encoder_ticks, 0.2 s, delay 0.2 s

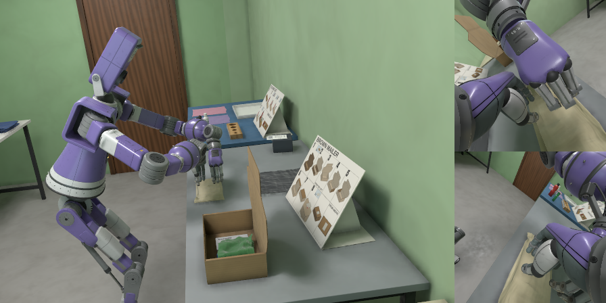R joints 82 37 -77 102 84 -56 -35, 428 -9 54, 0 1 -100, -1 100 1, 27, tips 15 26 124, 21 67 125, 4 68 125, -12 67 122. L joints 80 24 -64 80 84 -65 -47, 508 -6 54, 0 -1 -100, -1 100 -1, 26, tips 15 -26 124, 21 -67 126, 4 -67 125, -13 -68 122. Torso joints 443. Base. Camera 492 -1744 779, 5 94 -33, 99 -8 -9
2980,2470,1173,3210,3004,1415,1653,27,15,26,124,21,67,125,4,68,125,-12,67,122,2953,2325,1315,2960,3003,1303,1511,26,15,-26,124,21,-67,126,4,-67,125,-13,-68,122,443,0,0,2048

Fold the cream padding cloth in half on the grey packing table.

2976,2467,1172,3204,3000,1420,1651,30,15,24,124,21,69,125,4,69,125,-12,69,122,2950,2323,1315,2956,3001,1307,1508,29,15,-24,124,21,-69,126,4,-69,125,-13,-70,122,444,0,0,2048
